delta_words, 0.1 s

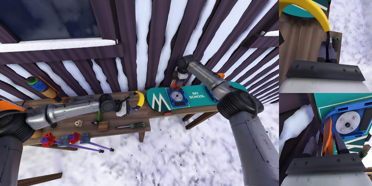R 283 529 481, 0 100 0, 11 0 -99, 52. L -42 538 246, 70 71 8, 11 0 -99, 4. Base. Head -6 55. Camera 662, 0 82 57, 100 0 0

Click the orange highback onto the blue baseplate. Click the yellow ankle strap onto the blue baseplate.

R up 6 L right 0 tipaway 0 close 4 B500500500
